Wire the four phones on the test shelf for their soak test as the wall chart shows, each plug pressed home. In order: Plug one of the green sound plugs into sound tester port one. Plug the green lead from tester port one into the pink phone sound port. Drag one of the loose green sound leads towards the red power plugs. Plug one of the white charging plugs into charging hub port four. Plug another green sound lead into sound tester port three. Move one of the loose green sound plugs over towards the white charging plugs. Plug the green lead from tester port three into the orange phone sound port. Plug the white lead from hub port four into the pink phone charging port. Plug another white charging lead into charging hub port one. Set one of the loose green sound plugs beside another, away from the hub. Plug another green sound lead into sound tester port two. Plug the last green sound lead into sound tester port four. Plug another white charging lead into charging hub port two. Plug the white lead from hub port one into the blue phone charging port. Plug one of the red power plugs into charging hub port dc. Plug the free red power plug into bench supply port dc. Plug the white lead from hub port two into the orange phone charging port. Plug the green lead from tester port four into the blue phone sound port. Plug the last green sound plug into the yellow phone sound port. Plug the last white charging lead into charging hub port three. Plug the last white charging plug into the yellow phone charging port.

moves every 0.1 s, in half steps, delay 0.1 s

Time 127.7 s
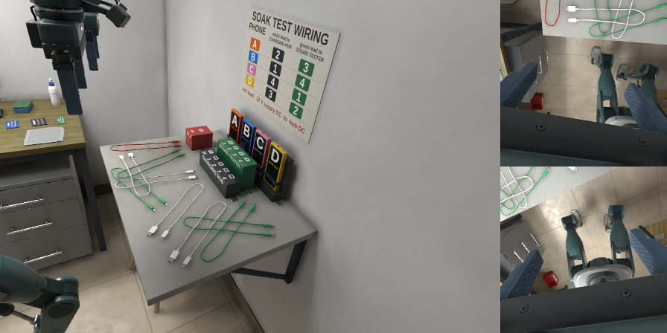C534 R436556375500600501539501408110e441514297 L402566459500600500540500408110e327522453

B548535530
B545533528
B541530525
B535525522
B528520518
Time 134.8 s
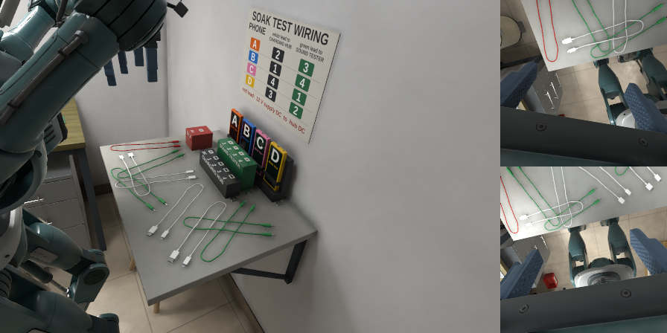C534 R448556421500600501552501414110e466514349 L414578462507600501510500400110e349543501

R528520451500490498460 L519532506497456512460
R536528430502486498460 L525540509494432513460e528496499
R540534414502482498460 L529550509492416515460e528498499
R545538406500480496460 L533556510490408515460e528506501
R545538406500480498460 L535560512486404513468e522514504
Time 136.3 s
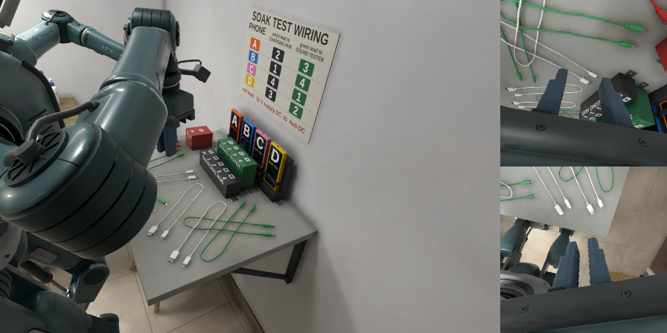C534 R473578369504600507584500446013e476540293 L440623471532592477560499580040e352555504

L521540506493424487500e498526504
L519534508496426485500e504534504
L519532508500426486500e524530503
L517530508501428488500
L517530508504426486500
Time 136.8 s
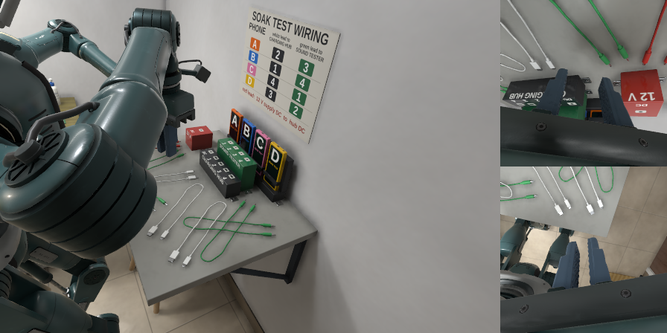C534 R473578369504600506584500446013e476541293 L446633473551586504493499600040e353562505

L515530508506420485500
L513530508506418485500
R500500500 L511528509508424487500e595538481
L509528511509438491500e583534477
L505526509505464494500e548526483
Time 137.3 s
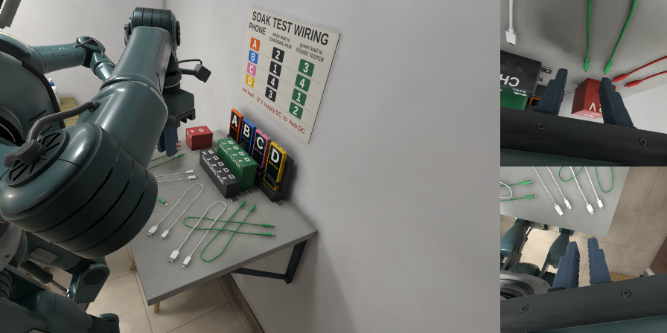C534 R473577369504600506584500446013e476541293 L450641475545578544430500571040e374572503

L501522506502486498500
L500512504
hold
hold
L511508511500500500479
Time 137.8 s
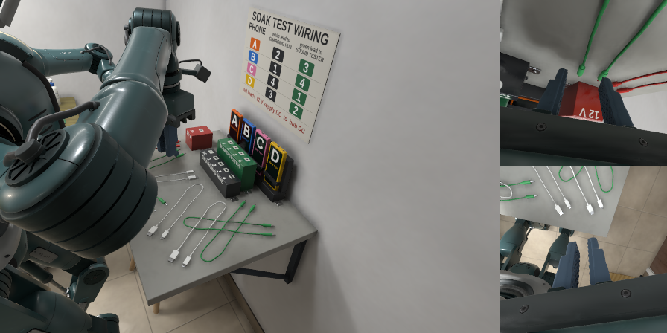C534 R473577369504600507584500446013e476540293 L450645476541576550423500563040e380576501

L520516522
L523520527500502500500
L521520525
L514520516500502500500
L507518507
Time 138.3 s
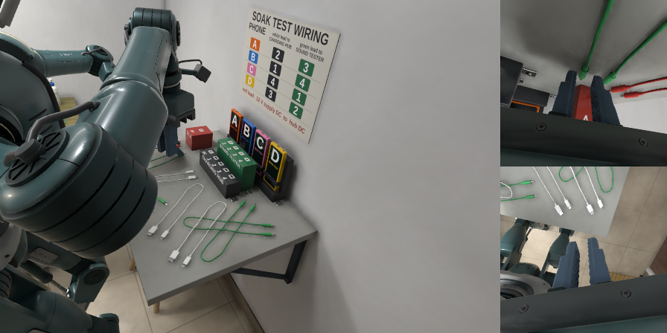C534 R473577369504600507584500446013e476540293 L455649481541576550423500564019e381578501

L502512502
L500506500
hold
hold
L500500500500500500481
hold
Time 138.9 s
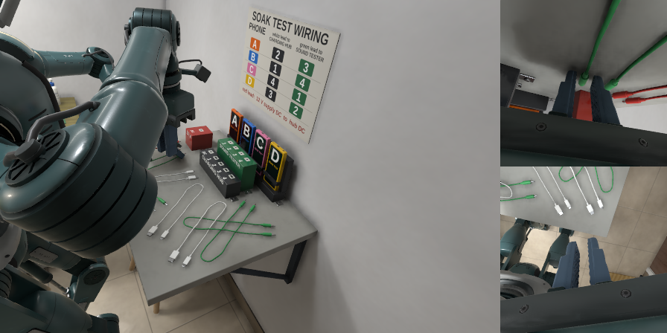C534 R473577369504600507584500446013e476540293 L456652482542576550423500564019e381579500

hold
hold
hold
hold
hold
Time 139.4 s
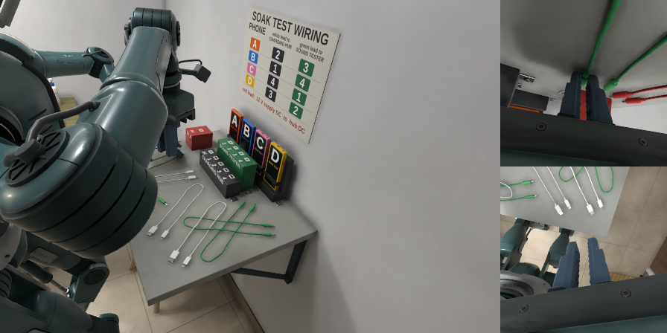C534 R473577369504600507584500446013e476540293 L456652482542576550423500564008e381579500

hold
hold
L504484504
L507466511498500504500e498474504
L513448514482498516500e497452506
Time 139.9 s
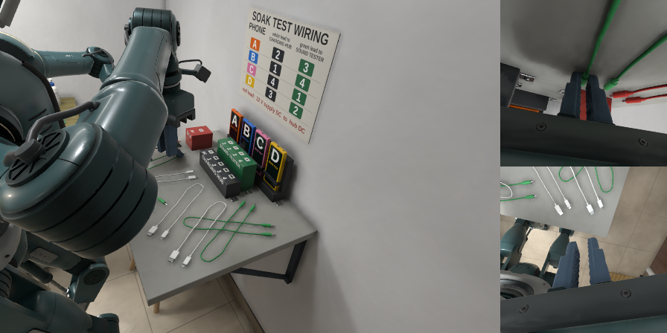C534 R473577369504600507584500446013e476540293 L456650482542576550423500564008e381579500

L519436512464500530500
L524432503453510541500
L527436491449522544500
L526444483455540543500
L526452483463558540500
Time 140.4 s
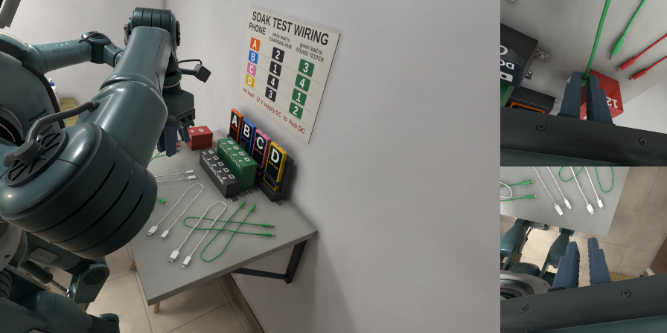C534 R473577369504600507584500446013e476541293 L461634484518596521428498569008e383566500

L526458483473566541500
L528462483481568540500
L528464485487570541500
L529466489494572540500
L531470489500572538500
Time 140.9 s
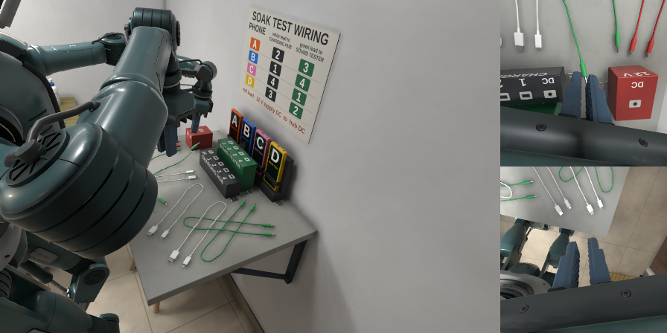C534 R473577369504600506584500446013e476541293 L469623480481598498480498598003e404563488

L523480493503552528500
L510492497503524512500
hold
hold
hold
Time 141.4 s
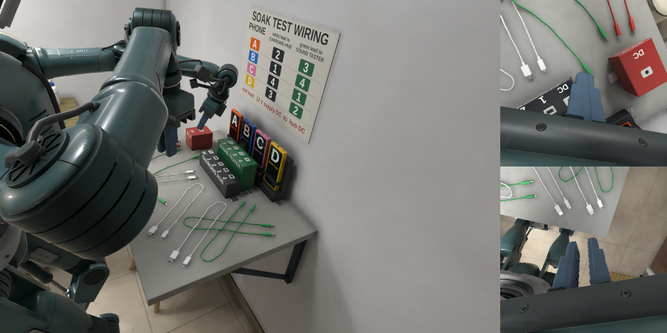C534 R473577369504600506584500446013e476541293 L473618478462592509518498598000e419563472

hold
L498504500499496492540
L494510499498490484500
L488522499497476470500
L484532498497464455500
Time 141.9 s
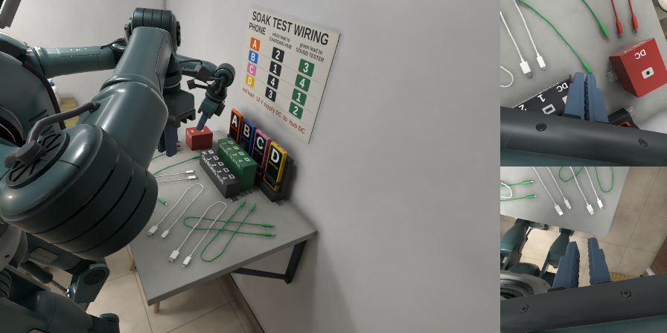C534 R473577369504600507584500446013e476541293 L473619478467594507515498599007e415563476

L478538496500454448500
L475540493504450444500
L475542491511448443500
L477544491516446443500
L479544492522446446500
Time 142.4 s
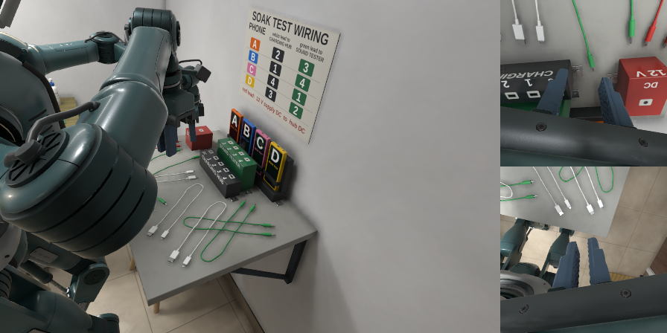C534 R473577369504600507584500446013e476541293 L467629477514599507472497596040e388565498

L485544494528446449500
L494544499527452457500
L502542504524462464500
L505534507517476478500
L505526507
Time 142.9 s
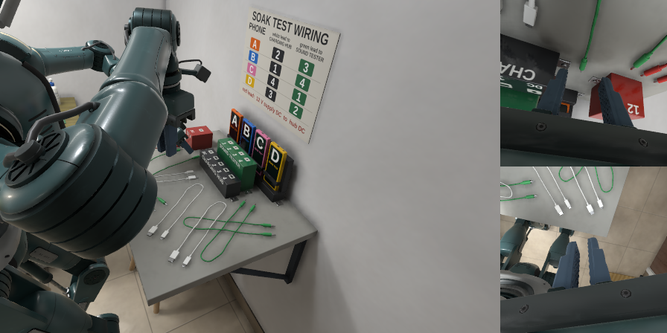C534 R473577369504600507584500446013e476541293 L464641476545580541433500574040e384575500

L504514504502498498500
L502506502
hold
hold
L511508509500504500479
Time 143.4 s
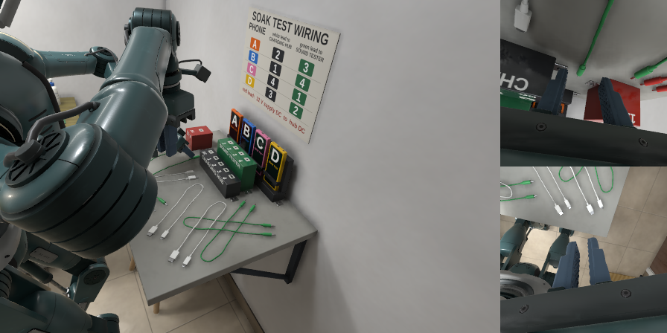C534 R473577369504600507584500446013e476541293 L465645477546576545430500571040e385578499

L522516519500506500500
L526520521500508502500
L524520521500508502500
L515520514500506500500
L507518505
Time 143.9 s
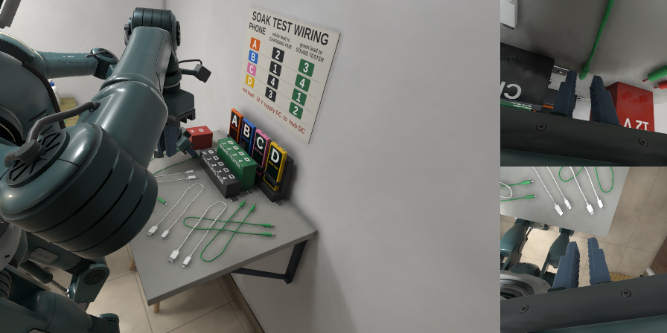C534 R473577369504600507584500446013e476541293 L470649481548577543434500575019e386579498

L502512500
L500506500
hold
hold
L500502500500500500481
hold
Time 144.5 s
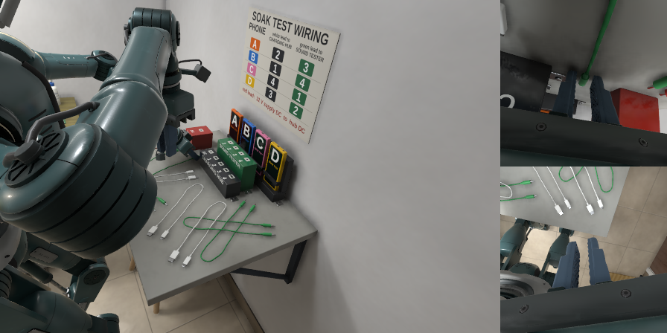C534 R473577369504600507584500446013e476541293 L471652482549576542435500576019e386581498

hold
hold
hold
hold
L504486502
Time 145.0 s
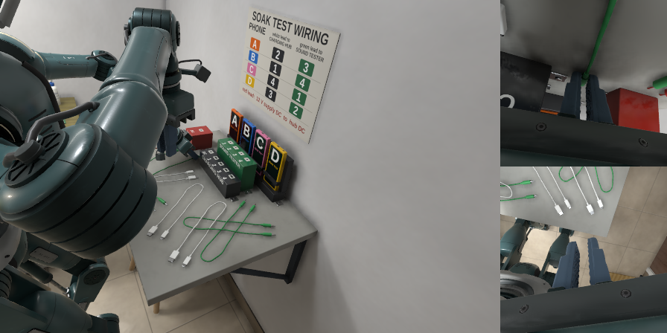C534 R473577369504600507584500446013e476541293 L471652482549576542435500576008e386581498

L507468507498500504500
L511446507486498519500
L507434505470500535500
L501432490461508546500
L493438477458520550500
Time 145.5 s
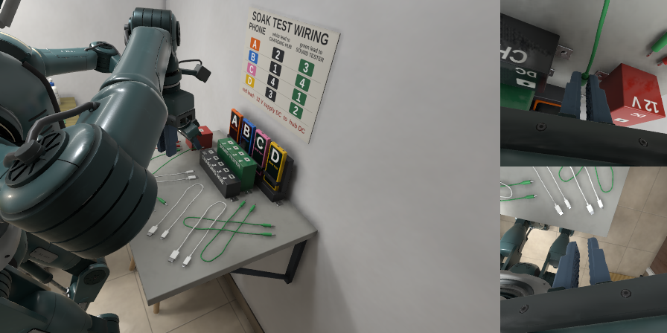C534 R473577369504600507584500446013e476541293 L472640483533589530435499576008e387573498

L487444468464538550500
L484452466471554547500
L484458466479562544500
L487462468485564545500
L493464471491566543500
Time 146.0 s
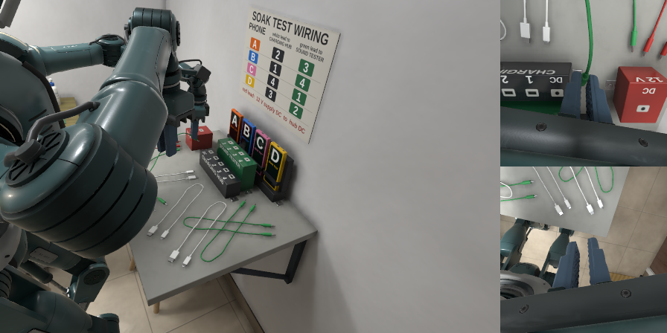C534 R473577369504600506584500446013e476541293 L469626475493600500473498596008e397566493

L499466476497568540500
L504470480502570538500e568474429
L510474483506570537500e570462417
L517476488512570534500e562460410
L525478493517572530500e552470411
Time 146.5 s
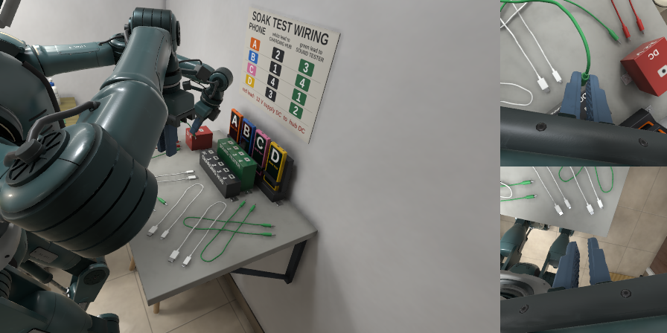C534 R473577369504600506584500446013e476540293 L470617469460590517537499593008e416560475

L532480498517572526500e541486422
L538484502520572522500
L544488505522574519500
L547490507522576515500
L547492509521576508500
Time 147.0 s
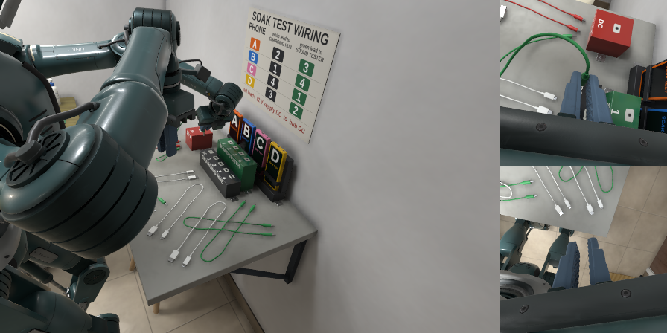C534 R473577369504600506584500446013e476541293 L480612469468573560588499548008e426555456

L549494510518576504500
L549496512512576501500
L547498513506576501500
L543502513502578500500
L539504510500578500500
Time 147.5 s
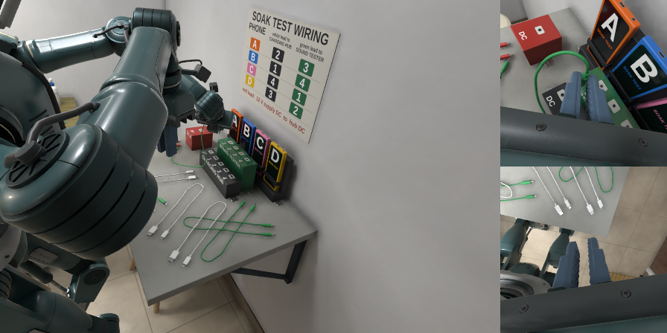C534 R473577369504600507584500446013e476541293 L493611472517564575597501477008e422547460

L533506510498578500500
L527510507498576500500e443494574
L519516506498568500500e445518576
L513518506498554498500e455526561
L511520505500532498500e476522534
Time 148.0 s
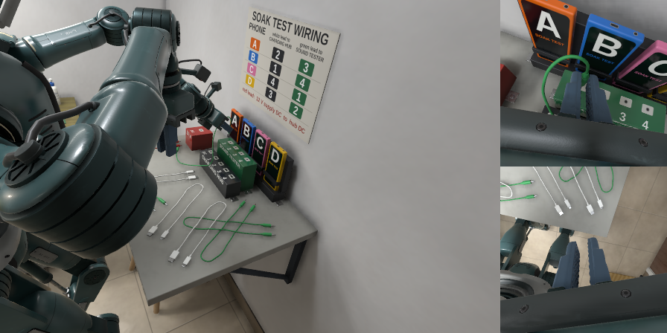C534 R473577369504600507584500446013e476541293 L500614474560565547561501420008e409544478

L510518503500514500500
L506512503
L502504502
hold
hold
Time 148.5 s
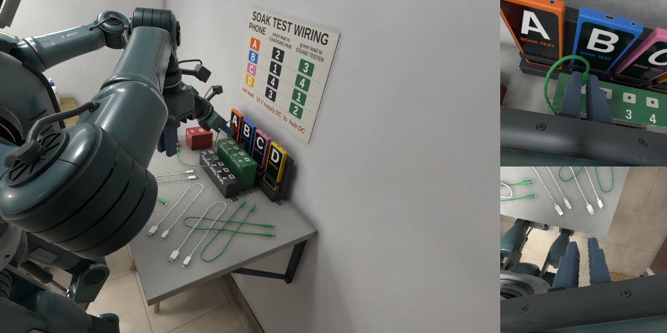C534 R473577369504600507584500446013e476541293 L502617475565564540552501414008e406547483

hold
hold
L500506500
L500512498500502498500
L500514498
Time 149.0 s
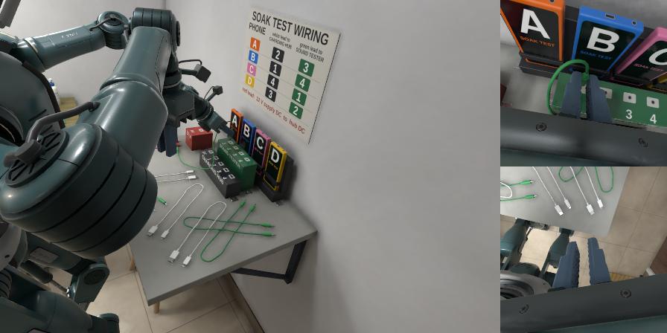C534 R473577369504600507584500446013e476541293 L502618475565564540552501414008e406548483

L500510500
L500510502
L500510500
L500508500
L498510500
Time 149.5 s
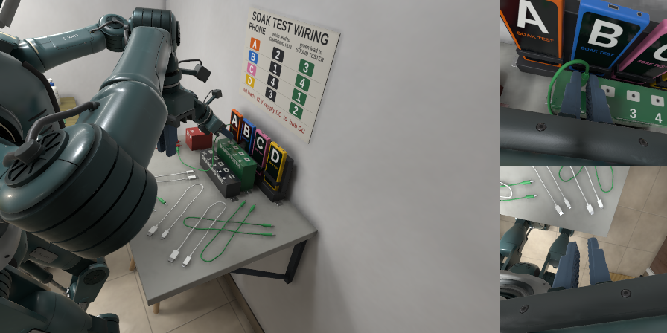C534 R473577369504600507584500446013e476541293 L502621475566564540551501414008e406550483

hold
hold
hold
L498522498
L496534498
L496538498
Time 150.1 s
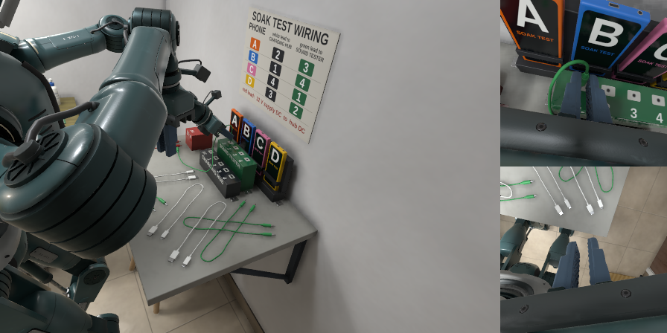C534 R473577369504600507584500446013e476541293 L502622475567563540551501414008e406551483

L494540497
L496540498
L500534500
L500518500
L500508500
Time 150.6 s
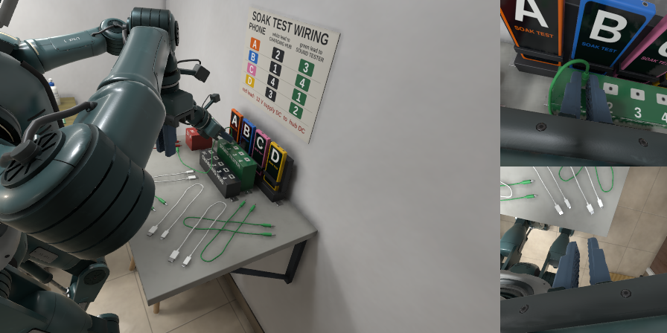C534 R473577369504600507584500446013e476541293 L502623475568561541551501414008e407553483

L500502500
L500498500
L500496500
hold
hold
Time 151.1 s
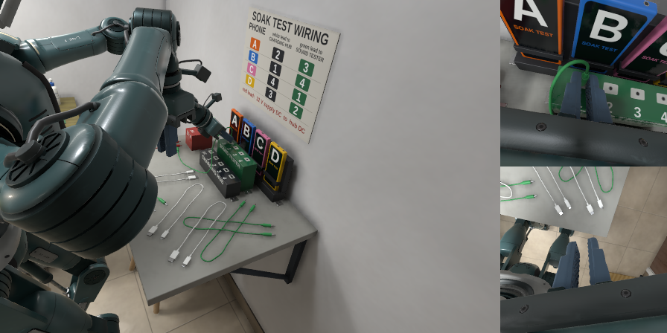C534 R473577369504600507584500446013e476541293 L502623475566564540551501414008e407552483

R496508514498502502527 L500498500500500500510
R494516532496506504500 L498498498500500500509
R491530557491524505500 L491490493
R487542581487544509500 L477480487
R481552598486552513500e523474615 L452460476498500502500
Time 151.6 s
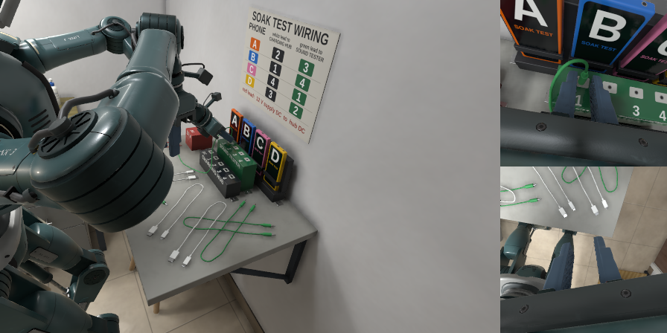C534 R472581376502600503579500439031e479538302 L501622474566564540551501414017e406551483

R478558606488554515500e518486621 L427446472495502507496
R477560610492556515500e512500622 L404438473492508515500
R479560614494556515500e507512618 L391438482488512521500
R479560616494556515500e501524613 L383442487487514525500
R477560616496556516500e498534606 L381444488487516527500e389454524
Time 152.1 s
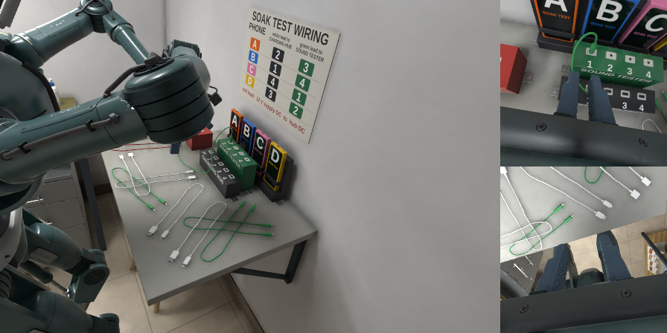C534 R467596405487599494539500408040e484536334 L480608468561572533547500412013e390537490

R479560614498556516500e493540596 L378446490487516527500e385468521
R479560616502556518500e490548589 L378446492489516527500
R479562618504556519500e485550581 L378446492489518529500
R481562617504558519500 L378446492488518531500
R481560617506562517500 L378446492490520531500
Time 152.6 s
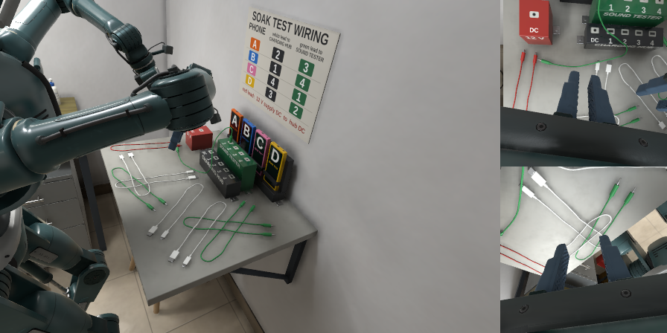C534 R461613437470595504487500401040e482547361 L447593467545588517534501406013e359530495

R481560617510564517500 L380446490492520533500
R479560614512568517500 L394452492492522537500
R481562611514572518500 L414462494492522537500
R484560603520578516500 L446476498494518532500e502502500
R486556587522582515500e479510526 L474488499498512522500
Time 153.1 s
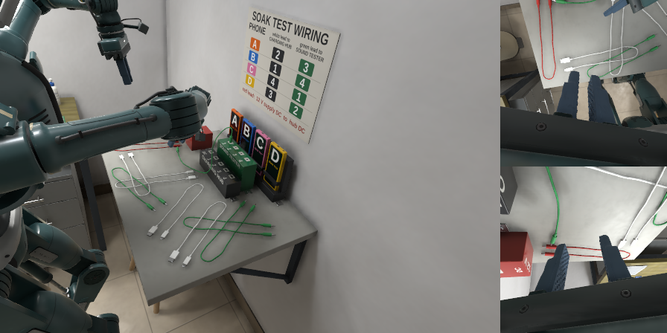C534 R456630468465588532432500426040e475563378 L418580465518598504515501401013e341535497

R491550563521576510500 L490496499499506512500
R495542540519562506500
R500534522514538504500 L500500500500500502500
R501524510506516501500
R502514504502506500500
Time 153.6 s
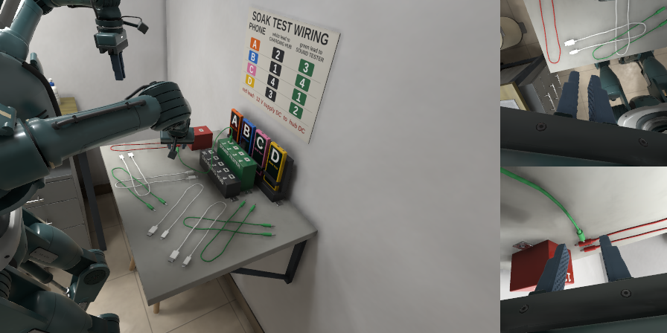C534 R453643484486577562403501477040e467561386 L414578465507600502510501400013e343535497

R502504502
hold
hold
R498508514500498500479e504532498
R497514530500496500500e499556506
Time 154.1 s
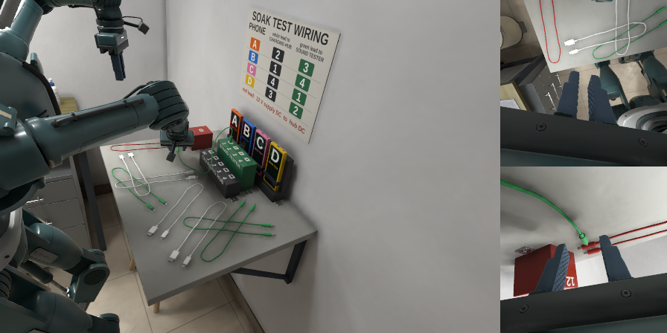C534 R454645485487577563402501479039e466562387 L415578465507600502510501400013e344534497

R496518536500496500500e487556511
R494516534502496500500e482552514
R496518520e487538509
R501518508e494528501 L500500500
R500512504e496516500
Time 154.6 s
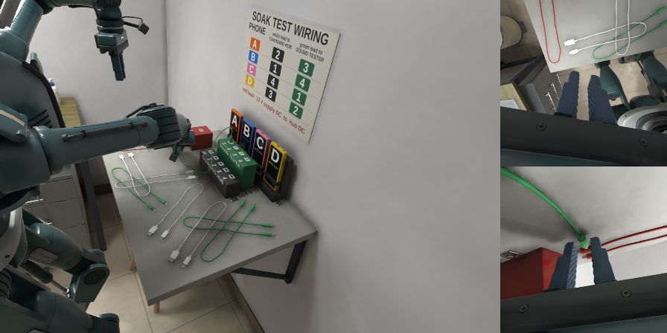C534 R453650492485577563403501476019e463575390 L415578465507600502510501401013e344534497

Re500514500
R500502500
hold
hold
R500502500500500500481
hold
